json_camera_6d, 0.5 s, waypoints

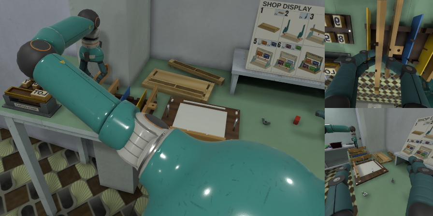R 484 -14 756, -72 -41 56, 70 -42 58, 126, tips 0 -75 146, 12 74 147, -12 74 147. L -264 -110 1019, -8 77 64, 97 22 -14, 8, tips 0 13 145, 12 -13 146, -12 -13 146. Base. Camera 691, 5 -78 -63
{"right": {"position": [0.484, -0.014, 0.756], "rotation": [0.001, -0.809, -0.588, 0.697, -0.421, 0.580], "gripper": 0.126, "thumb": [0.000, -0.075, 0.146], "index": [0.012, 0.074, 0.147], "middle": [-0.012, 0.074, 0.147]}, "left": {"position": [-0.264, -0.110, 1.019], "rotation": [0.244, -0.603, 0.759, 0.966, 0.220, -0.136], "gripper": 0.008, "thumb": [0.000, 0.013, 0.145], "index": [0.012, -0.013, 0.146], "middle": [-0.012, -0.013, 0.146]}, "base": [0.000, 0.000, 0.000]}

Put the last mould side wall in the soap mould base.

{"right": {"position": [0.484, -0.014, 0.756], "rotation": [0.001, -0.809, -0.588, 0.698, -0.421, 0.580], "gripper": 0.126, "thumb": [0.000, -0.075, 0.146], "index": [0.012, 0.074, 0.147], "middle": [-0.012, 0.074, 0.147]}, "left": {"position": [-0.109, -0.103, 0.993], "rotation": [-0.314, -0.614, 0.724, 0.949, -0.182, 0.258], "gripper": 0.000, "thumb": [0.000, -0.003, 0.138], "index": [0.012, -0.001, 0.141], "middle": [-0.012, -0.001, 0.141]}, "base": [0.000, 0.000, 0.000]}
